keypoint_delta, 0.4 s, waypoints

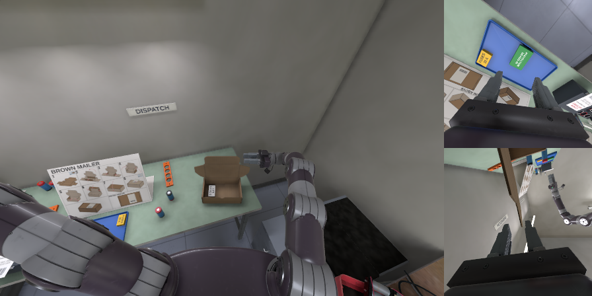R 132 606 551, -100 0 2, -2 -6 -100, 31. L -613 696 204, -11 98 17, -79 1 -62, 64. Base. Camera 847, 0 69 72, 100 0 0

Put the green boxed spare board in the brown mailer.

R500500501 L493539497494499529528500487 B500500500
